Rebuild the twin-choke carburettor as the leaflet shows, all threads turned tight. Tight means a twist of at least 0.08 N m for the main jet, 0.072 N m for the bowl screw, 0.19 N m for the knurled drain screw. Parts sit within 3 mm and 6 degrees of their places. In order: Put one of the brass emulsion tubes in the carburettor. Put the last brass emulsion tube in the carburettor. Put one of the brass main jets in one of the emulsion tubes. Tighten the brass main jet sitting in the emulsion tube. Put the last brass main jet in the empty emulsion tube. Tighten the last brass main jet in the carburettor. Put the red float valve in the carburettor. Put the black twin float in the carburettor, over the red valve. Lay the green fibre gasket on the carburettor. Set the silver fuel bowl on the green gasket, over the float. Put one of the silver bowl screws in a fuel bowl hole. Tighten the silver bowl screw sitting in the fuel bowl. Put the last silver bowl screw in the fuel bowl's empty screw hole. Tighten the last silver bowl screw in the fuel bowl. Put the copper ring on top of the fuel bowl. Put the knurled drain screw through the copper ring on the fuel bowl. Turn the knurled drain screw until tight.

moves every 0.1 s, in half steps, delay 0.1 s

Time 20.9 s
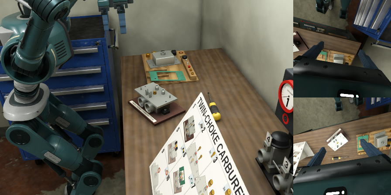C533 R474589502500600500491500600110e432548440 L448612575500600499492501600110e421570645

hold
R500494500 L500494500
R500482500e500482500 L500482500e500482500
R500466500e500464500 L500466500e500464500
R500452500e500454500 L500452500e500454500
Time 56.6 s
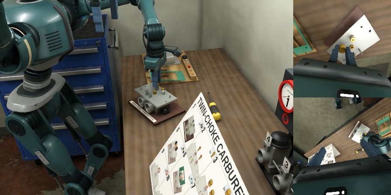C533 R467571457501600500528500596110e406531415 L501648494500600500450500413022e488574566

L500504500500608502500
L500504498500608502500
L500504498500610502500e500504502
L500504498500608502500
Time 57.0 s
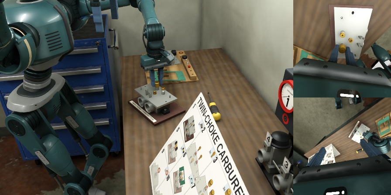C533 R467571457501600500528500596110e406531415 L501648494500600500404500473022e489577567

L500504500500608502500
L500504500500608502500
L500504500500608502500
L500504500502608502500
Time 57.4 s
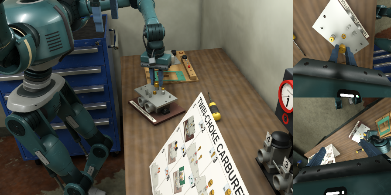C533 R467571457501600500528500596110e406531415 L501648494500600500413500550022e489578567

L500504500502608502500
L500502500500608502500
L500502500500608502500
L500502500502606502500e500502498
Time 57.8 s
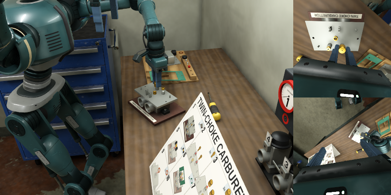C533 R467571457501600500528500596110e406531415 L502648494500600500474500597022e489580567

L500502500502606502500
L500502500500606502500
L500502500500606502500
L500502500500608502500
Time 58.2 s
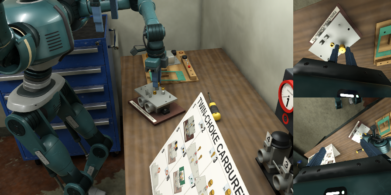C533 R467571457501600500528500596110e406531415 L502648494500600500550500587022e489581567

L500502500500600500500
L500502500500562500500
hold
L500502500502504500500
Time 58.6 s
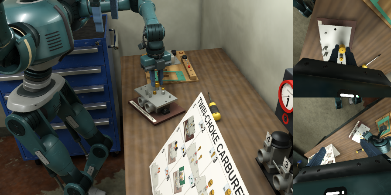C533 R467571457501600500528500596110e406531415 L502648494500600500593500536022e489583568

hold
L500502500500500500500
L500502500500500500510
L500502500500500500507
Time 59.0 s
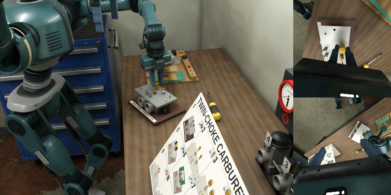C533 R467571457501600500528500596110e406531415 L502648494500600500594500535022e489583568

hold
hold
L500500500500492500500
L500500500500454500500e500492498
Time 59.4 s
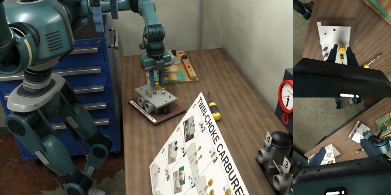C533 R467571457501600500528500596110e406531415 L501648494500600500594500535029e489583567

L500500500500412498500
L500500500500392498500
L500502500500390498500
L500500500498388498500e498488502
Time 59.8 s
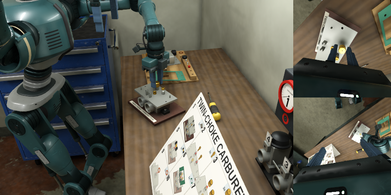C533 R467571457501600500528500596110e406530414 L501648494500600500563500578029e489582567

L500498500498390498500
L500498500500390500500
L500498500500388500500
L500500500500388498500
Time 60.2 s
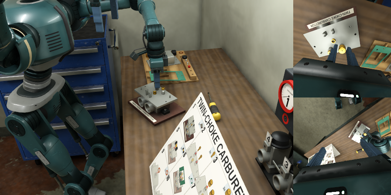C533 R467571457501600500528500596110e406531415 L502648494500600500486500599029e489580567

L500500500500390498500
L500500500498390498500
L500500500498390498500
L500500500500388498500e498486498
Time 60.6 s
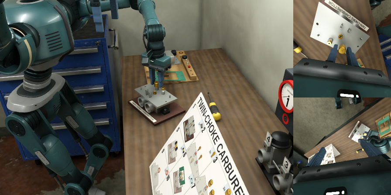C533 R467571457501600500528500596110e406531415 L501648494500600500418500558029e489579567

L500500500500390498500
L500500500500390498500
L500500500500390500500
L500500500498390500500
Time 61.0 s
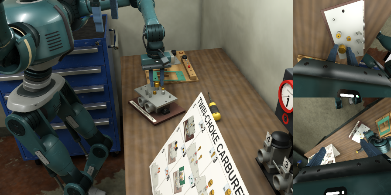C533 R467571457501600500528500596110e406531415 L501648494500600500402500479029e489577566

L500500500500388498500
L500500500500388498500e496482494
L500500498500388498500
L500498500500388498500
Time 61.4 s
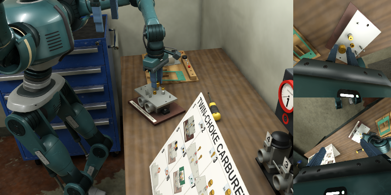C533 R467571457500600500528500596110e406531415 L501648494500600500448500415029e488574566

L500498500500388498500
L500500500498390498500
L500502500498390500500
L500500500500388500500
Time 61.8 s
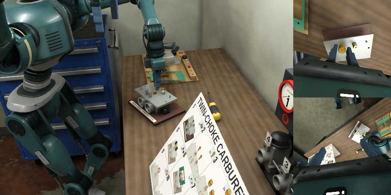C533 R467571457501600500528500596110e406531415 L501648494500600500527500404029e488572565

L502498500500396498500
L500500500500436498500
L498500500500476500500
hold
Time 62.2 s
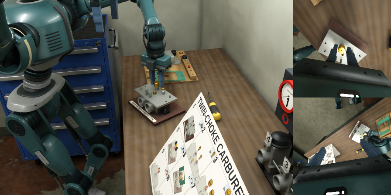C533 R467571457501600500528500596110e406531415 L502648494500600500582500443029e487570564

L500500500500500500494
hold
hold
L500500500500500500494
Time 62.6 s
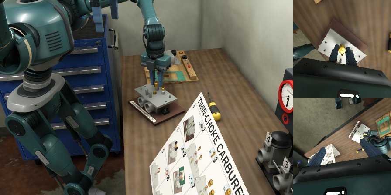C533 R467571457501600500528500596110e406531415 L501648494500600500583500444023e487570564

hold
L502500500500500500494
L502500500500508500500
L500500500500546500500
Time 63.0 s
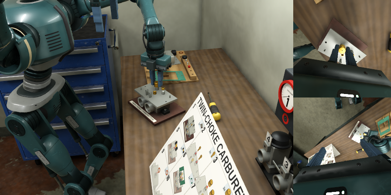C533 R467571457501600500528500596110e406531415 L501648494500600500583500444022e487570564

L500500500500586502500
L500500500500608502500e502506502
L500500500500610502500
L502500500502610500500
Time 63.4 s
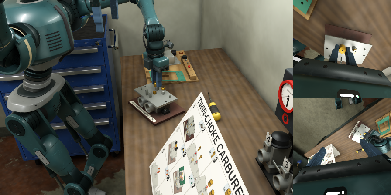C533 R467571457501600500528500596110e406531415 L501648494500600500543500410021e487571565

L502500500502610502500
L502500500502612502500
L500500500500612500500
L500500500500612500500
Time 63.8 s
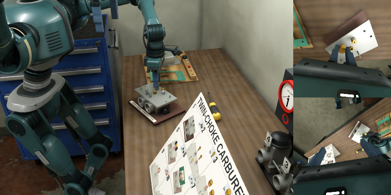C533 R467571457501600500528500596110e406531415 L501648494499600500465500406021e488574566

L500500500500612502500
L500500500500612502500
L500500500500610502500
L500500500500612502500e500502502
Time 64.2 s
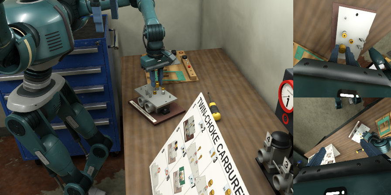C533 R467571457501600500528500596110e406531415 L501648494500600500404500472021e489577567

L500500500500612502500
L500500500502610502500
L500500500502612502500
L500500500500610502500
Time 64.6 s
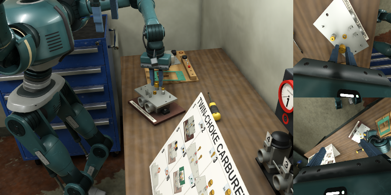C533 R467571457501600500528500596110e406531415 L501648494500600500409500542021e489578567

L500500500500610502500
L500500500502612502500
L500500500502612502500
L500500500502612502500e500500500
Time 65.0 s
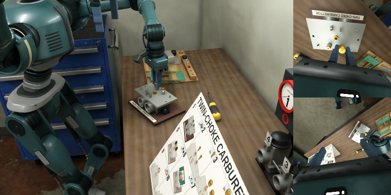C533 R467571457501600500528500596110e406531415 L502648494500600500468500595021e489580567

L500500500502610502500
L500500500502612502500
L500500500502610502500
L500500500500610502500
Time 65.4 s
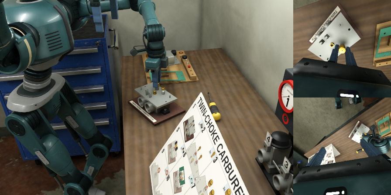C533 R467571457501600500528500596110e406530415 L502648494500600500549500587021e489581567

L500500500500604502500
L500500500500566500500
hold
hold
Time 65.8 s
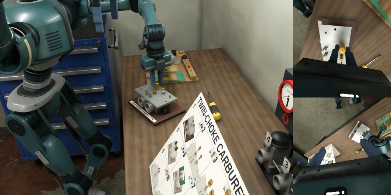C533 R467571457501600500528500596110e406530415 L502648494500600500593500537021e489583568

hold
L500500500500500500510
L500500500500500500507
hold
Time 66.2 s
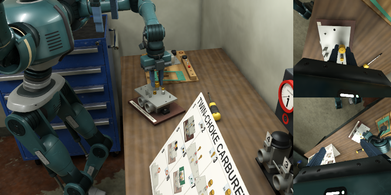C533 R467571457501600500528500596110e406530415 L502648494500600500593500536028e489583568

hold
L500500500500476500500
L500500500500432500500e500494496
L500500500500400498500
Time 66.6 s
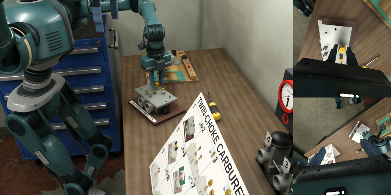C533 R467571457501600500528500596110e406530415 L502648494500600500588500547028e489583568

L500500500500390498500
L500502500500390498500
L500500500500390498500e498488500
L500500500498388498500
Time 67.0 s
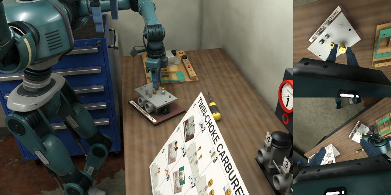C533 R467571457500600500528500596110e406530415 L502648494500600500527500596028e489582567

L500498500498388500500
L500498500500390500500
L500500500500388498500
L500500500500388498500
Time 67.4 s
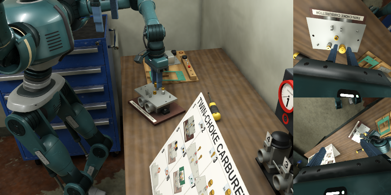C533 R467571457501600500528500596110e406530415 L502648494500600500448500585028e489580567

L500500500498388498500e498486500
L500500500498388498500
L500500500500390498500
L500500500500388500500
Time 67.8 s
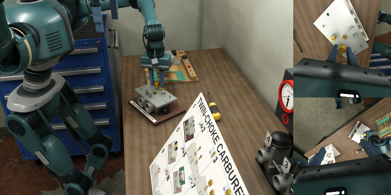C533 R467571457501600500528500596110e406531415 L501648494500600500402500520028e489578567

L500500500500388500500
L500500500500388498500
L500500500500390498500
L498500500500390498500
